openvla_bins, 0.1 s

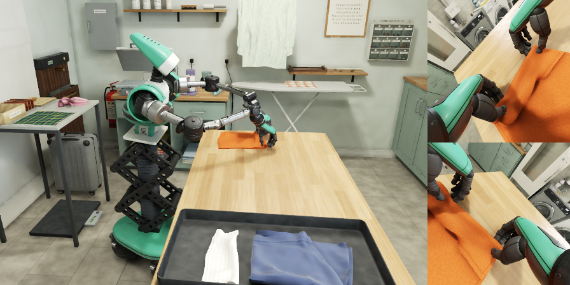R 281 6 1924, -7 91 41, 97 -4 25, 17, tips 15 30 125, 21 62 126, 4 61 125, -13 63 121, -28 62 109. L 280 -55 2081, -7 94 33, -88 -22 42, 15, tips 16 -30 125, 21 -61 126, 4 -59 126, -13 -61 122, -28 -62 109. Base. Camera 879, 0 -93 -37

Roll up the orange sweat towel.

127 128 127 129 130 122 19 128 129 128 128 127 128 128 127 128 128 127 128 128 127 128 128 128 128 127 130 123 12 128 127 128 128 129 128 128 129 128 128 129 128 128 129 128 128 128 128
